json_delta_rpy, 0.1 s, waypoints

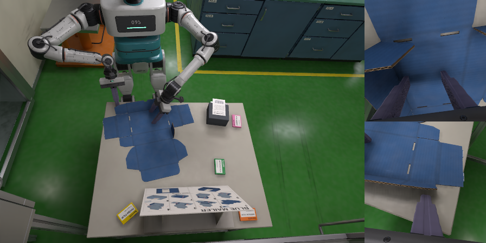R 419 -160 829, 55 4 -84, 8 -100 0, 0. L 517 33 819, 3 -43 -90, 100 8 0, 69. Base. Camera 1166 -18 1885, -48 17 -86, 19 98 9

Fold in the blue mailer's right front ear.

{"right": {"position": {"x": 1.5, "y": -0.2, "z": -1.6}, "rotation": {"roll": -0.3, "pitch": 0.6, "yaw": -0.1}}, "left": {"position": {"x": -0.7, "y": 0.7, "z": -14.8}, "rotation": {"roll": 0.5, "pitch": 0.3, "yaw": -0.2}}, "base": {"forward": 0.2, "left": -0.1, "turn_left": 0.0}}
